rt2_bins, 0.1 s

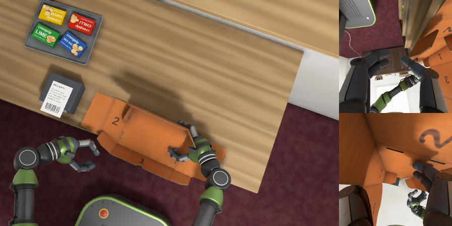R 566 -57 817, 10 75 -65, -94 -14 -31, 86, tips 0 -58 145, 12 44 144, -12 47 147. L 386 185 850, 7 -68 -73, 98 -10 19, 26, tips 0 21 145, 12 -22 146, -12 -22 146. Base. Camera 428 -82 2309, 14 6 -99, 40 -92 0

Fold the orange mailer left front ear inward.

0 128 128 128 128 128 128 112 128 128 128 128 128 128 128 128 128 128 128 127 127 128 128 204 128 132 129 128 127 129 128 126 129 128 128 128
